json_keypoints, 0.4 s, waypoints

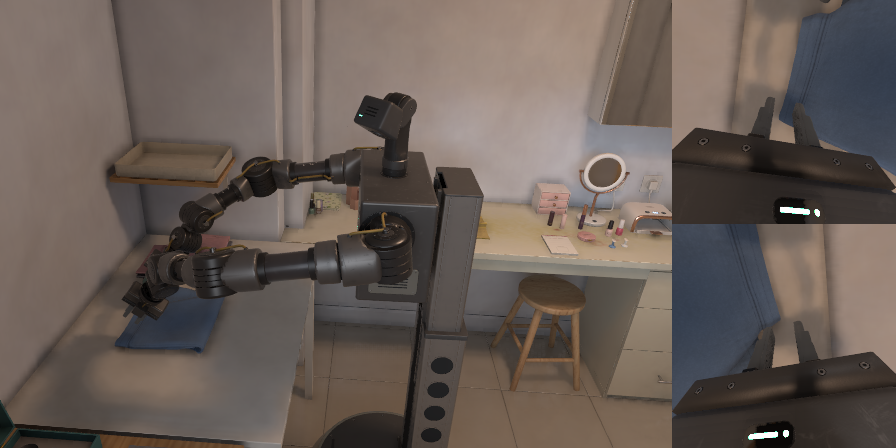R 770 -92 104, 60 16 -79, 80 -1 61, 28. L 764 44 105, 59 -24 -77, -80 -1 -60, 27. Base. Camera 152 1264 1062, 3 -89 -46, -100 -5 3
{"right": {"points": [698.0, -111.1, 198.3, 750.8, -92.3, 89.5, 789.0, -92.6, 118.6]}, "left": {"points": [694.0, 72.9, 197.3, 745.7, 43.4, 90.5, 782.9, 43.8, 118.6]}, "base": [0.0, 0.0, 0.000]}

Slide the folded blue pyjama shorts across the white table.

{"right": {"points": [687.4, -137.1, 203.9, 733.7, -121.2, 93.4, 758.3, -121.3, 107.3]}, "left": {"points": [680.0, 71.8, 203.8, 722.7, 42.0, 94.7, 747.5, 42.1, 108.1]}, "base": [-0.1, 0.0, 0.000]}
